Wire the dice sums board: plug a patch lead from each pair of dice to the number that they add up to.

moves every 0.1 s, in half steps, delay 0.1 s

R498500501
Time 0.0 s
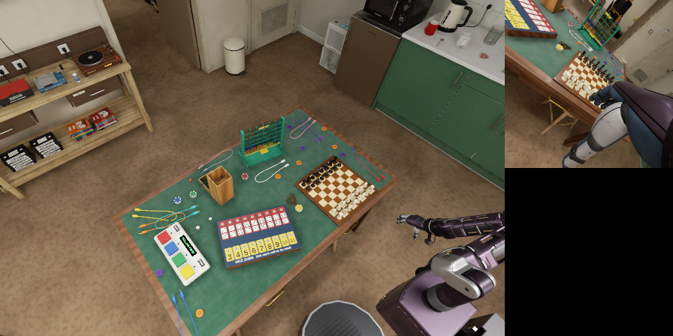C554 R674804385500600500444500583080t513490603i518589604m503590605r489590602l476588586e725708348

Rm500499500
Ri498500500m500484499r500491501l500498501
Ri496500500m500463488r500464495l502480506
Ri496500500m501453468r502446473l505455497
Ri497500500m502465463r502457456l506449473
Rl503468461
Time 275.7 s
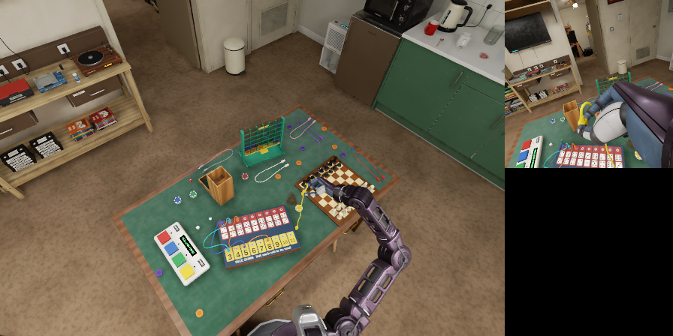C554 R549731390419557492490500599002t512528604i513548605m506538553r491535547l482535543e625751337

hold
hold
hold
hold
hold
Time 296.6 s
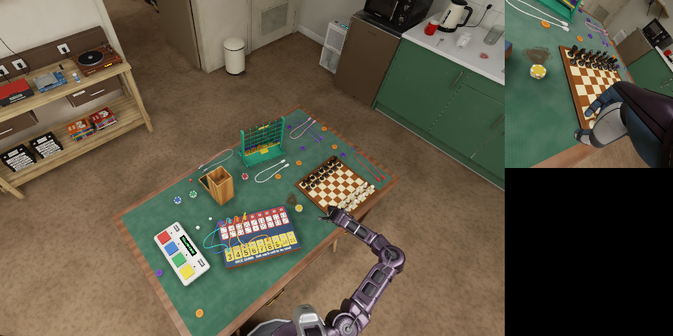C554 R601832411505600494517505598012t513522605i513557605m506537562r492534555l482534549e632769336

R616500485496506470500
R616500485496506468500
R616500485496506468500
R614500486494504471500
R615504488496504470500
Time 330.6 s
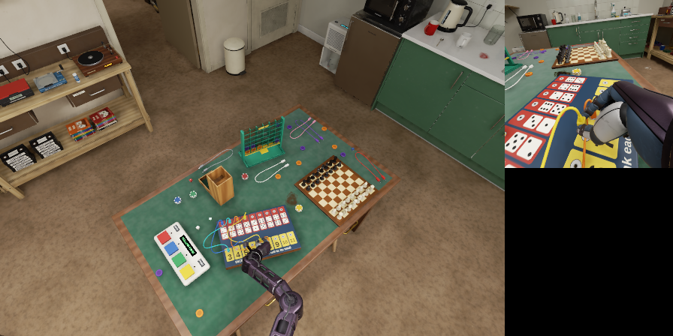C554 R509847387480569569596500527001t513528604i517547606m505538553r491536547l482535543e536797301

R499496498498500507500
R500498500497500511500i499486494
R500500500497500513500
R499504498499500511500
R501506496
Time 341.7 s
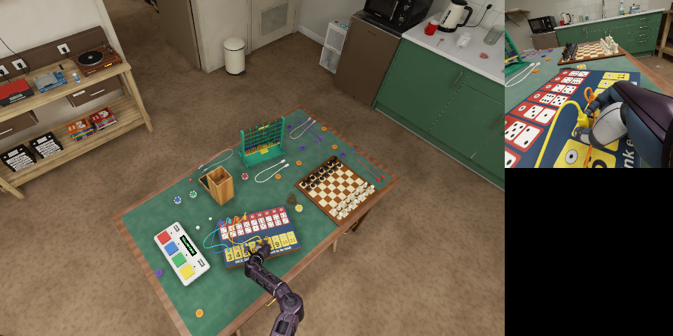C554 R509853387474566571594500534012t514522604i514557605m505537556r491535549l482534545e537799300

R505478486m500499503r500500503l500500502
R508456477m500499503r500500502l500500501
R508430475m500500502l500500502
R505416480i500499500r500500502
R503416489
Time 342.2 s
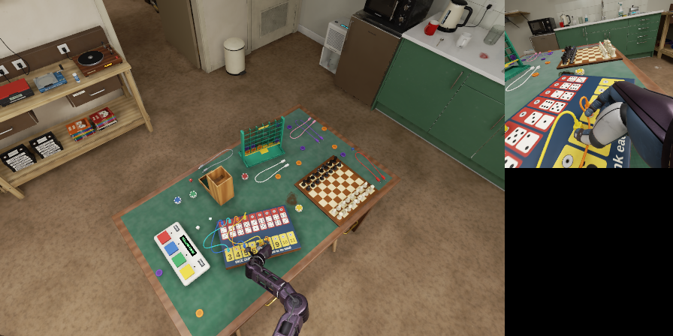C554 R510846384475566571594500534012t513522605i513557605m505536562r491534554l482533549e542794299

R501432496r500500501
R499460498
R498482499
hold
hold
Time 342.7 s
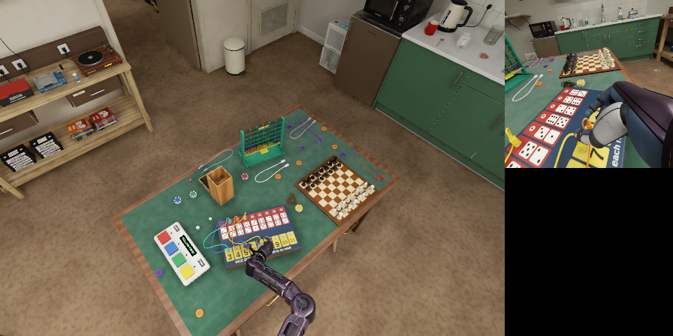C554 R511833382475566571594500534012t513522605i513557605m505537562r491534555l482533550e546788298

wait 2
Re499512498
Re501520496
Re500530494
Re502532491
Re501536489
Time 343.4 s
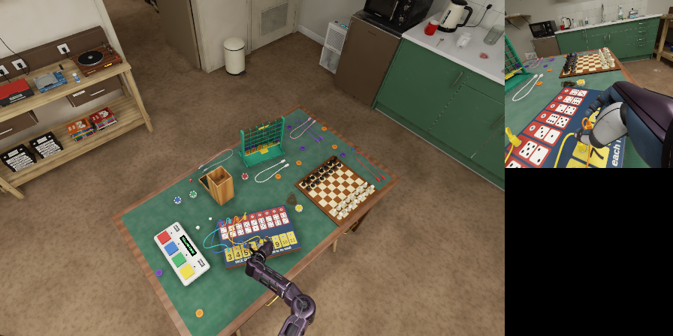C554 R511833382475566571594500534012t513522605i513557605m505537562r491534555l482533550e546791297

R498498499e497540490
Re496548486
Re491558484
Re487566481
Re478572481
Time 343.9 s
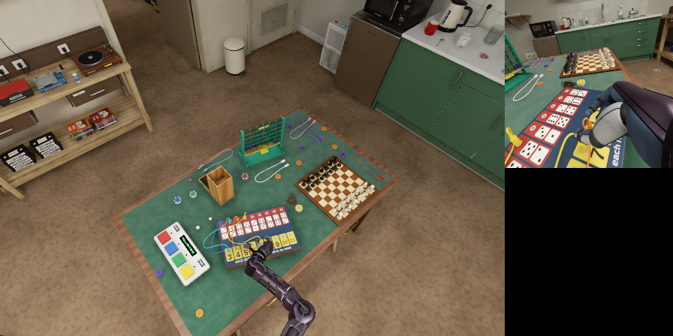C554 R511833382474566571594500534012t513522605i513557605m505537562r491534555l482533550e546801294

R498500499502500499500e471574479
R499500498e475558484
Re485530492
hold
hold
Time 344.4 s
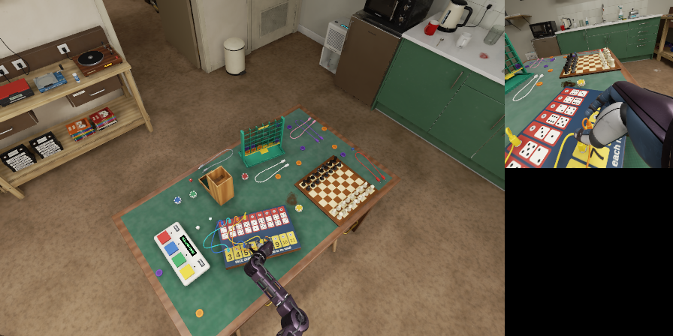C554 R511833382474566571594500534012t513522605i513557605m505537562r491534555l482533550e541815290

R482490486500490500500
R466480474499480498500
R448468460499470496500
R440464454499464496500
R433462450499460496500e529474494
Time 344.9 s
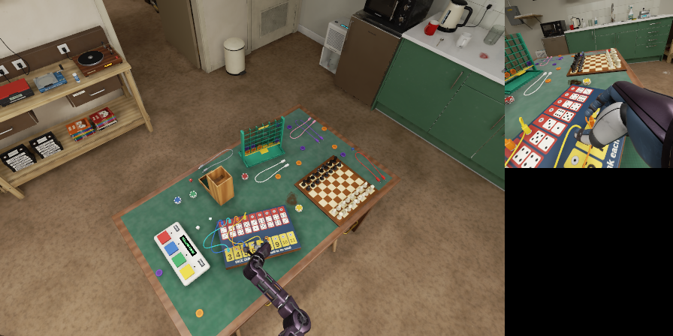C554 R506830378468566568590499543012t513522605i513557605m505537562r491534555l482533550e543814289

R433462450497458497500
R433460450497458497500e525460502
R433460450497458497500e527442507
R433460450499460496500e528422513
R432462448499460496500e523424515
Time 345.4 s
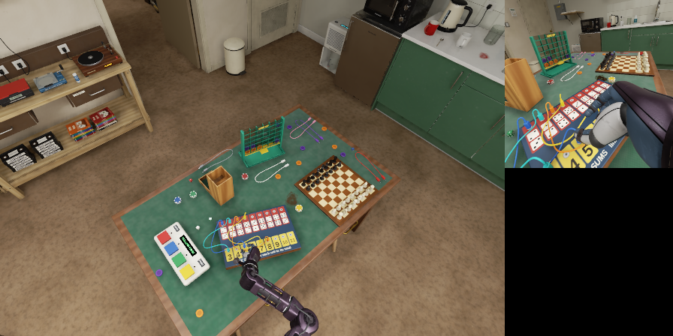C554 R489821366450568553571497570012t513522605i513557605m505537562r491534555l482533550e550806289

R431462450497458497500e512438513
R431462450497458497500
R429458451497458497500
R429460451497458497500
R429460453499460496500
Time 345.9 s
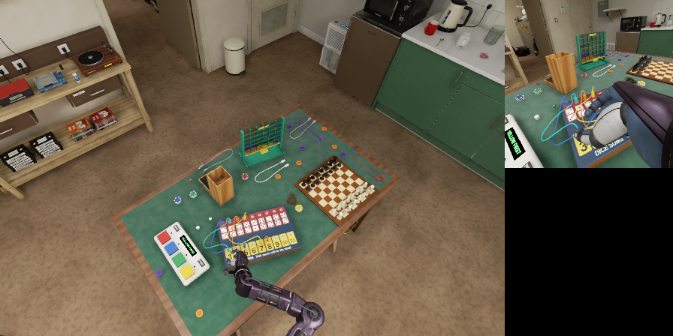C554 R473812354438571533544496590012t513522605i513557605m505537562r491534555l482533550e552792292

R429460451499460496500
R429460451497460497500
R429460451497458497500
R429460451497458497500e455522525
R429462451499458496500e455508526
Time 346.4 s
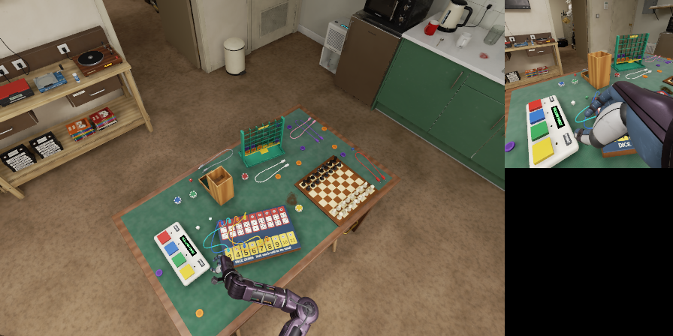C554 R457803341433574510512497599012t513522605i513557605m505537562r491534555l482533550e546792297

R429460451499458496500e454494529
R429462451499458496500e454486529
R431460450497460497500e448484529
R433462452497462497500e447482527
R441468458498468499500e456478522
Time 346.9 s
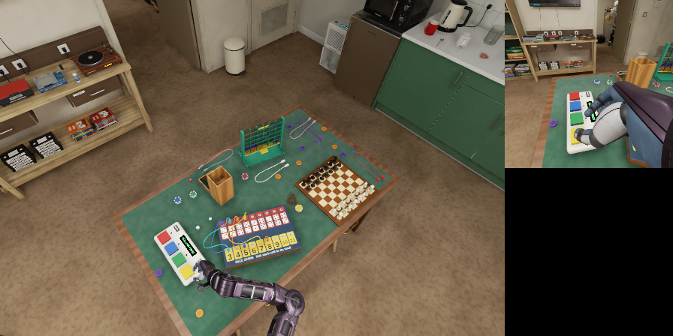C554 R440794329436576487478499598012t513522605i513557605m505537562r491534555l482533550e534792304

R454474467499474498500e467480517
R474484480500484500500
hold
hold
hold
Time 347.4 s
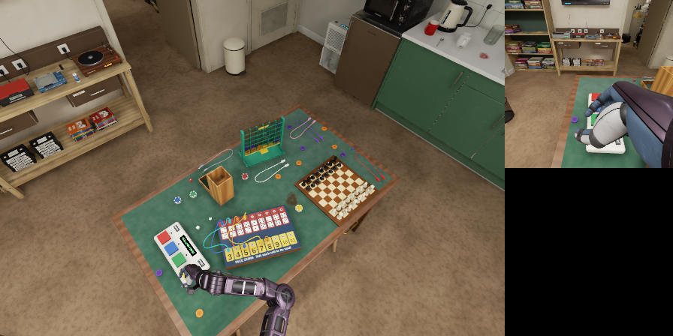C554 R431789322441577475460500592012t513522605i513557605m505537562r491534555l482533550e526789307

hold
B501502498
B503506495
B506511491
B509516487
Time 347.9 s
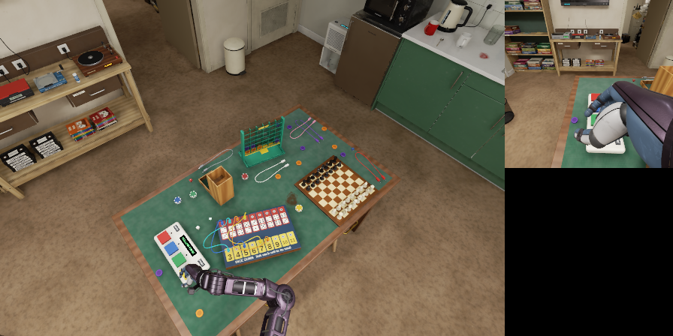C554 R431789322440576475461500592012t513522605i513557605m505537562r491534555l482533550e526789307

B512521483
B514525479
B516529475
B519534471
B522538468
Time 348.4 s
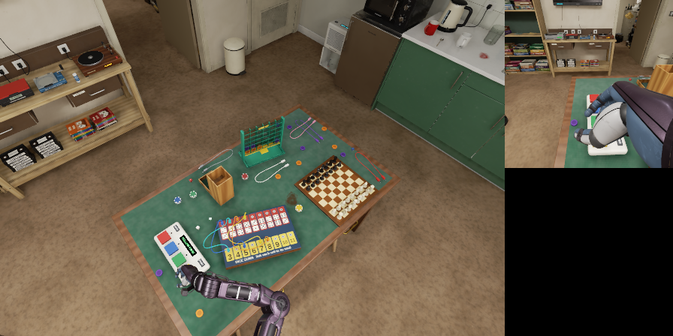C554 R427789322439576480468500595012t513522605i513557605m505537562r491534555l482533550e520789301

B524541465
B526545462
B528549459
B531552456
B532554453
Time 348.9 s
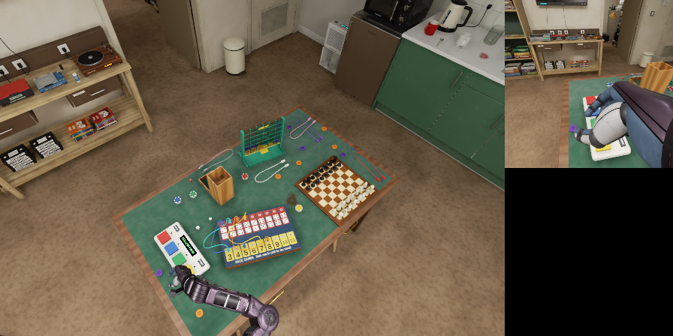C554 R419789323437576488481500598012t513522605i513557605m505537562r491534555l482533550e510789290

B534558451
B536560449
B537562447
B538563446
B539565444
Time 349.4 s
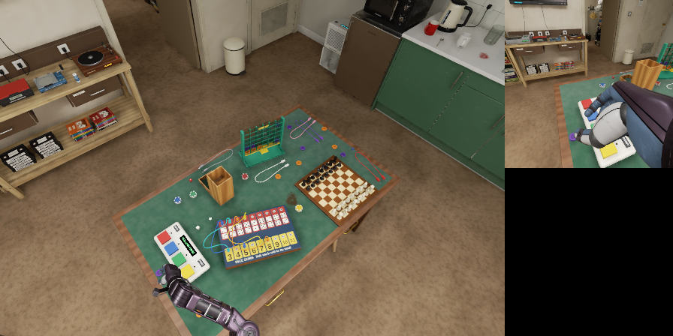C554 R409789326436576499499500600012t513522605i513557605m505537562r491534555l482533550e493789278

B539566444
B540567442
B541568442
B542568441
B542569441
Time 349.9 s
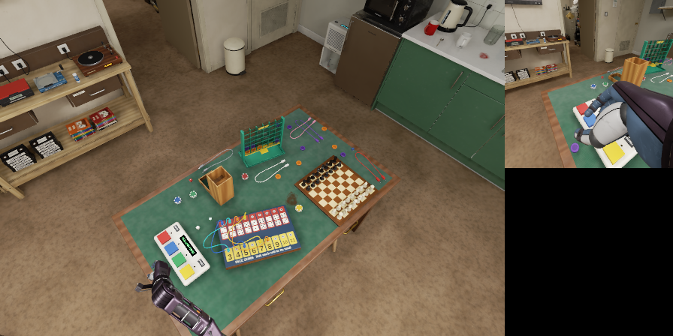C554 R398789332437576513519500598012t513522605i513557605m505537562r491534555l482533550e471789267

B541568442
B540567443
B540566443
B539565444
B538564445
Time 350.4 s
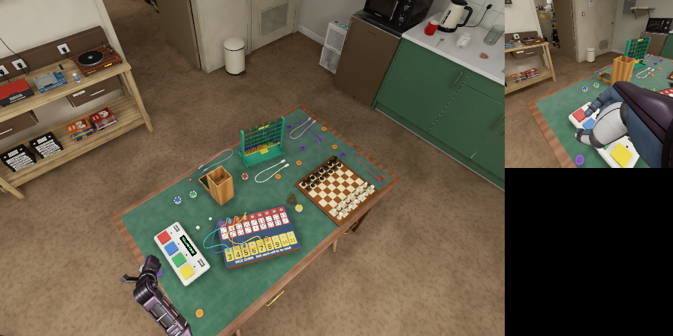C554 R389789339441576525539500592012t513522605i513557605m505537562r491534555l482533550e447789261

B537562448
B535559450
B534557451
B532554453
B530551457
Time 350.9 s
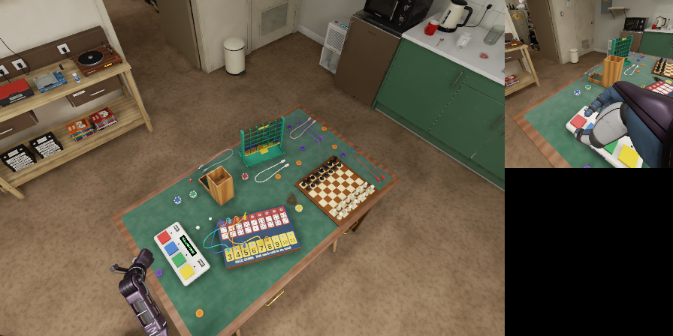C554 R382789348446576536555500584012t513522605i513557605m505537562r491534555l482533550e424789260

B528548460
B526544463
B524541465
B521537468
B518533472
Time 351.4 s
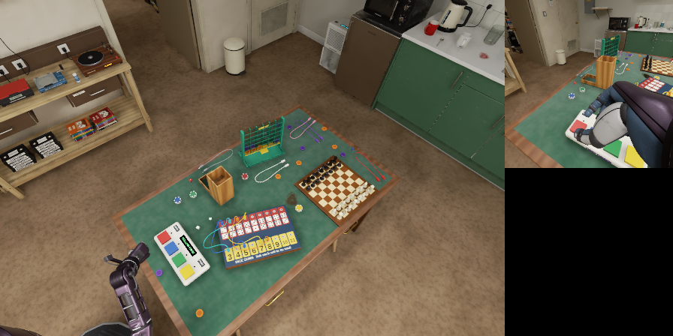C554 R378789356452577543567500575012t513522605i513557605m505537562r491534555l482533550e404789263

B516528476
B513524480
B511520484
B508515488
B506510491
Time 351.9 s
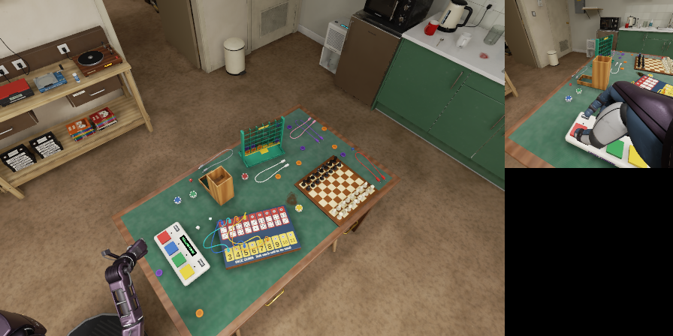C554 R376789359455576546571500570012t513522605i513557605m505537562r491534555l482533550e397789265

B503505495
B501504497
B500505495
B500511489
B500517483
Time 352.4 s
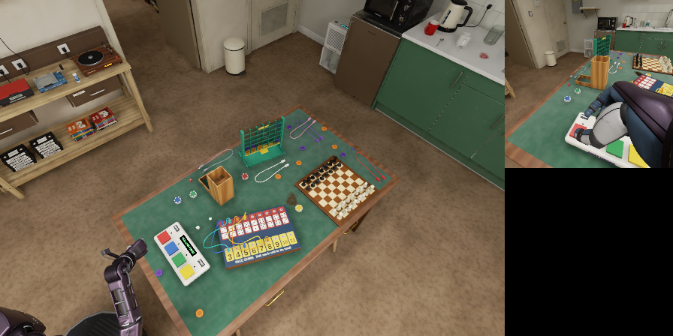C554 R376789359456576547573500569012t513522605i513557605m505537562r491534555l482533550e395789265

B501524477
B501529471
B502535465
B502540460
B502545454
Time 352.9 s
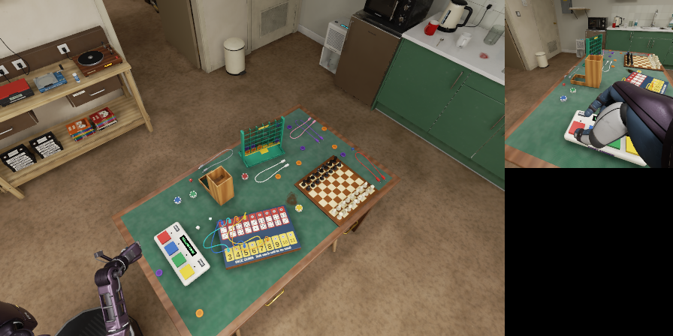C554 R372789355462576552580500560012t513522605i513557605m505537562r491534555l482533550e379789260

B502550449
B503555445
B504559441
B505563436
B505566433
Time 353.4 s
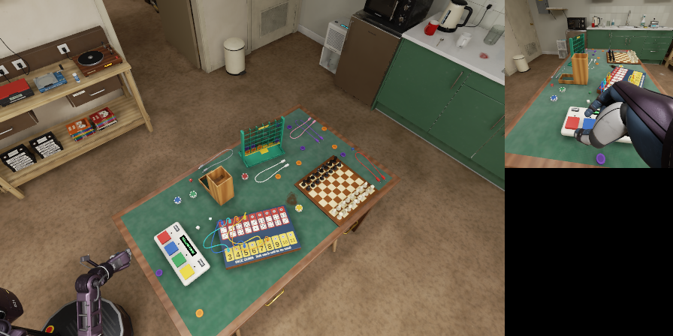C554 R365789349471576558589500545012t513522605i513557605m505537562r491534555l482533550e358789254

B505569430
B505572427
B506574425
B506576424
B506577423
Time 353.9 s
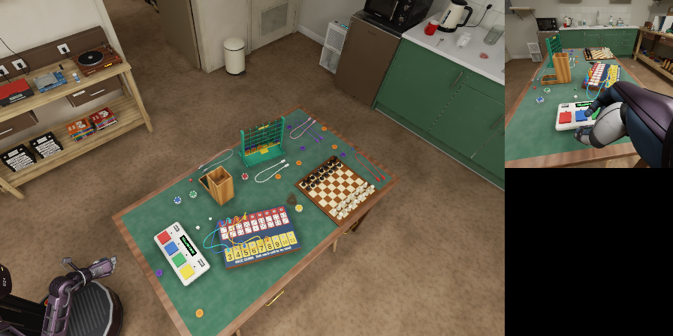C554 R353789343487576563598500521012t513522605i513557605m505537562r491534555l482533550e323789253

B506578421
B507578421
B507578421
B507579421
B506577422
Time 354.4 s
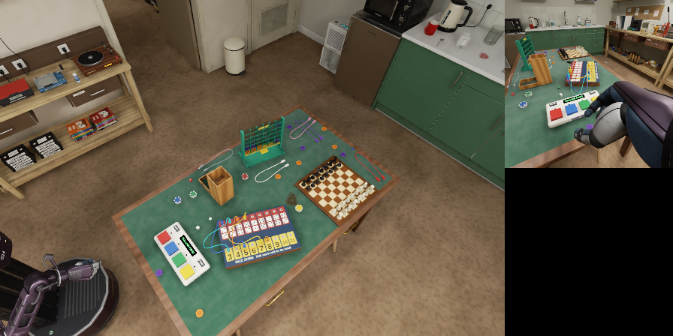C554 R339789340505576564600500493012t513522605i513557605m505537562r491534555l482533550e286789262

B506575424
B505573426
B505570430
B505568431
B505564435
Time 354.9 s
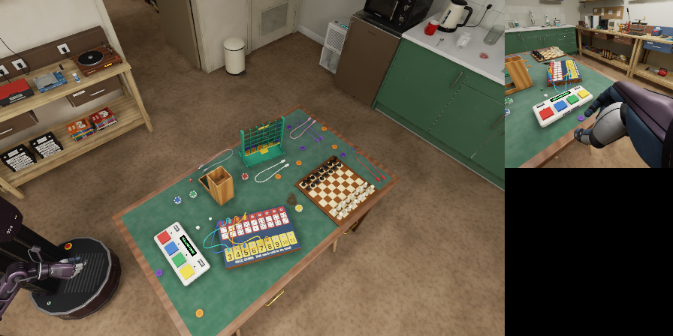C554 R325789341522576561594500467012t513522605i513557605m505537562r491534555l482533550e252789280

B504560439
B504557443
B503552447
B502547452
B502542457
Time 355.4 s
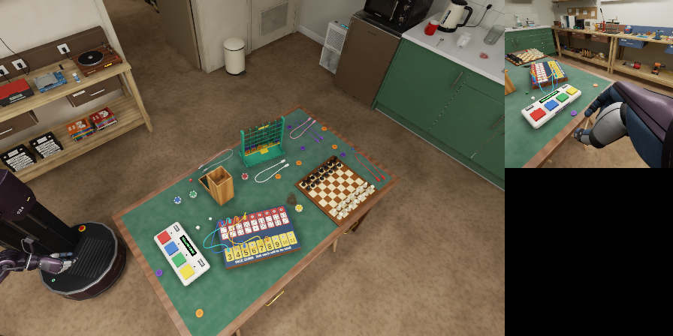C554 R315789345534576555585500448012t513522605i513557605m505537562r491534555l482533550e231789300

R500500500 B502538463
B501532468
B501526474
B501520480
B500514486
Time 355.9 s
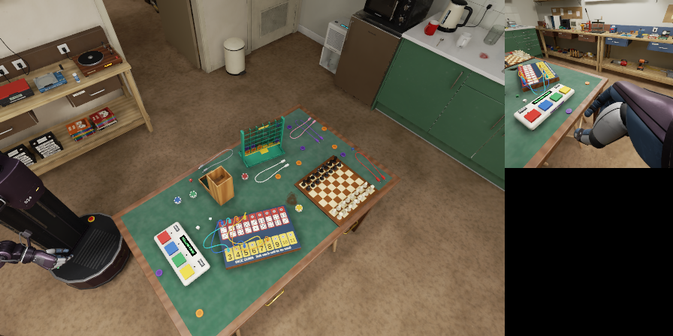C554 R310789348540576550579500438012t513522605i513557605m505537562r491534555l482533550e220789314

B500507493
B500503497
B499503498
B498506496
B497511493
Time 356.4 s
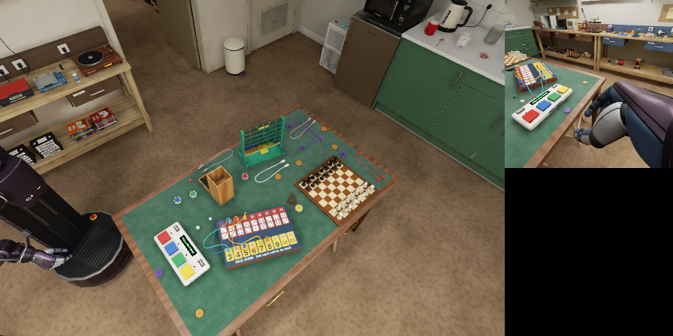C554 R309789348541576550577500436012t513522605i513557605m505537562r491534555l482533550e218789318

B497515490
B496519488
B495522486
B493526483
B493530480
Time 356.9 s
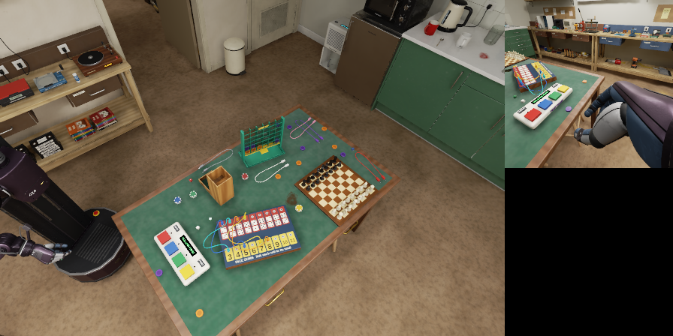C554 R306789353543576548575500433012t513522605i513557605m505537562r491534555l482533550e214789325

B492534478
B492537476
B491541473
B490544471
B489548469
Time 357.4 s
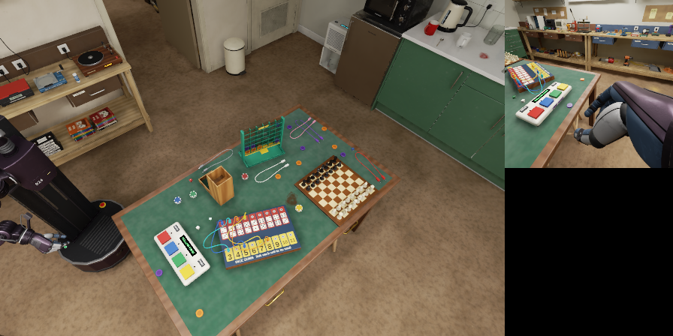C554 R301789363547576544569500427012t513522605i513557605m505537562r491534555l482533550e207789343

B489550468
B488554465
B487557463
B487559462
B487562460
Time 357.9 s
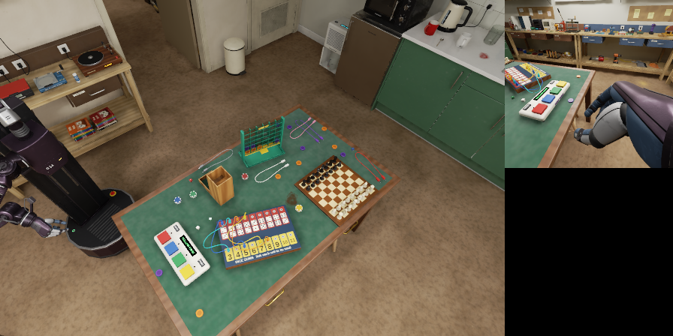C554 R294789380552576538559500419012t513522605i513557605m505537562r491534555l482533550e199789369

B487564458
B486566457
B486568456
B485571454
B485573452
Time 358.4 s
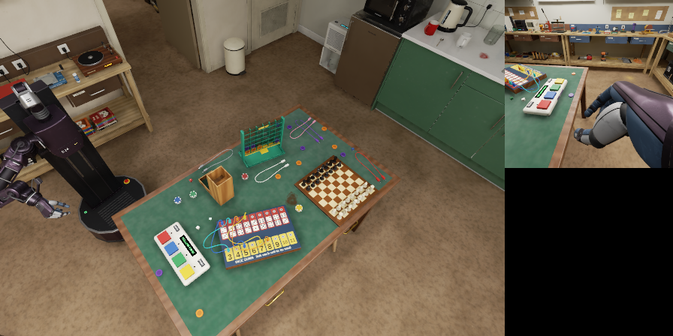C554 R289789400557576530546500411012t513522605i513557605m505537562r491534555l482533550e194789404

B485574452
B484576451
B484576451
B484577450
B484579449
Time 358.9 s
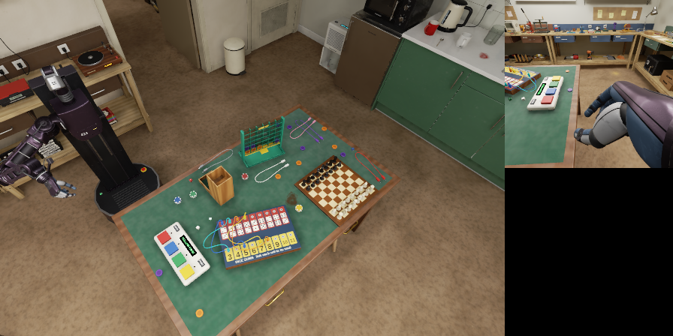C554 R287789424562576519530500405012t513522605i513557605m505537562r491534555l482533550e194789444

B484579449
B484579449
B484580448
B484580448
B484579449
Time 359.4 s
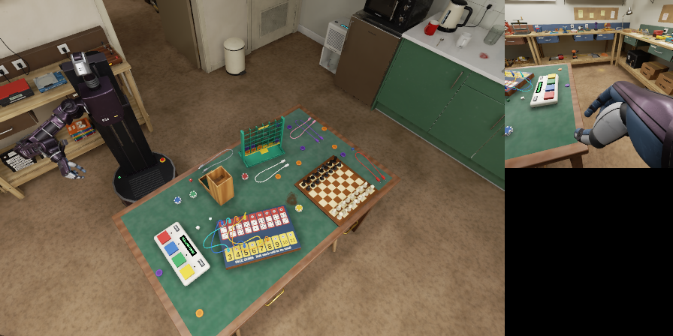C554 R290789449564576508512500401012t513522605i513557605m505537562r491534555l482533550e202789486

B484580449
B484578450
B484577450
B484577450
B485574451
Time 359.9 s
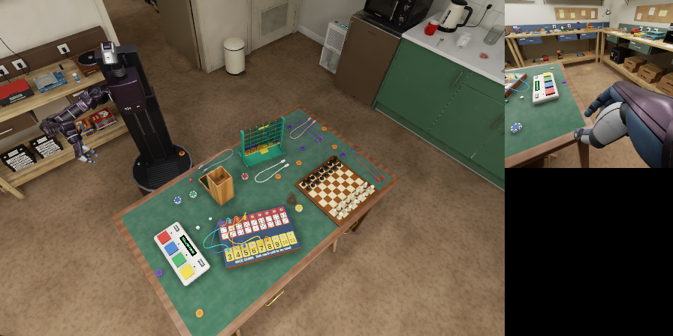C554 R298789476564576495492500400012t513522605i513557605m505537562r491534555l482533550e221789533

B485574452
B485572453
B485571454
B486568456
B486567457
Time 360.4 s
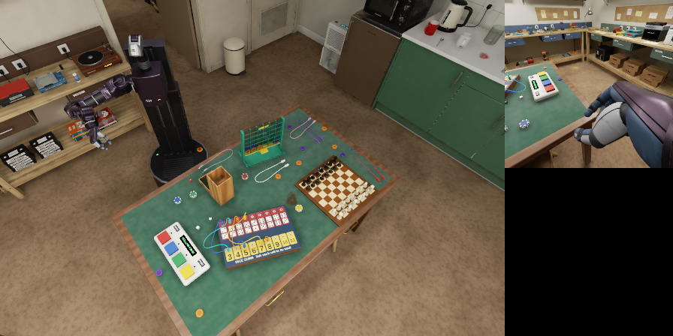C554 R308789494563576485478500403012t513522605i513557605m505537562r491534555l482533550e238789559

B486564459
B487561460
B487559462
B488557463
B488554465
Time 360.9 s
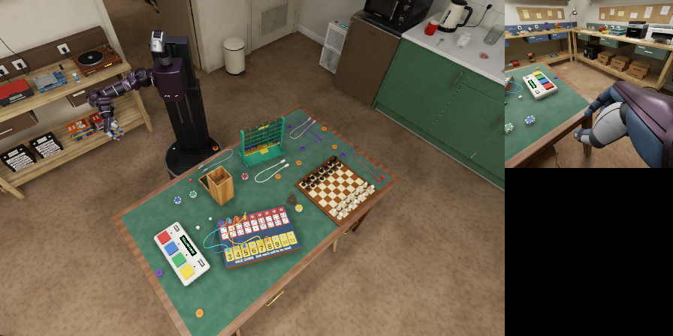C554 R319789510560576477464500407012t513522605i513557605m505537562r491534555l482533550e260789585

B489549468
B489547470
B491543472
B491540473
B492536477
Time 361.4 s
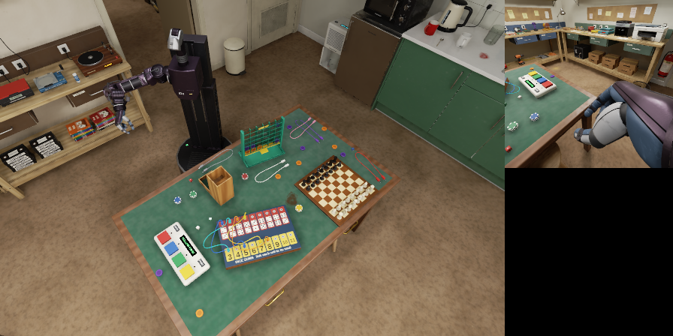C554 R330789522557576470454500411012t513522605i513557605m505537562r491534555l482533550e280789603

B492533479
B493529481
B494525483
B495522486
B496518489
